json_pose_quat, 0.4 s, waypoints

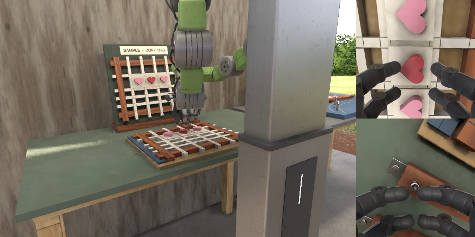R 622 -159 881, 0 1 -100, -50 86 1, 8, tips 18 -14 129, 18 10 128, -18 10 128, -18 -10 128. L 398 43 929, 0 0 -100, 100 -2 0, 35, tips 18 26 146, 18 -26 146, -18 -27 146, -18 25 146. Base. Camera -524 587 1210, 85 -47 -24, -50 -87 -3
{"right": {"position": [0.622, -0.159, 0.881], "rotation": [0.000, 0.261, -0.965, -0.003], "gripper": 0.008, "thumb": [0.018, -0.014, 0.129], "index": [0.018, 0.010, 0.128], "middle": [-0.018, 0.010, 0.128], "ring": [-0.018, -0.010, 0.128]}, "left": {"position": [0.398, 0.043, 0.929], "rotation": [0.001, -0.714, -0.700, -0.001], "gripper": 0.035, "thumb": [0.018, 0.026, 0.146], "index": [0.018, -0.026, 0.146], "middle": [-0.018, -0.027, 0.146], "ring": [-0.018, 0.025, 0.146]}, "base": [0.000, 0.000, 0.000]}

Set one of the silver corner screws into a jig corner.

{"right": {"position": [0.622, -0.160, 0.872], "rotation": [0.000, 0.260, -0.966, -0.003], "thumb": [0.019, -0.010, 0.131], "index": [0.018, 0.010, 0.131], "middle": [-0.018, 0.010, 0.131], "ring": [-0.018, -0.010, 0.131]}}
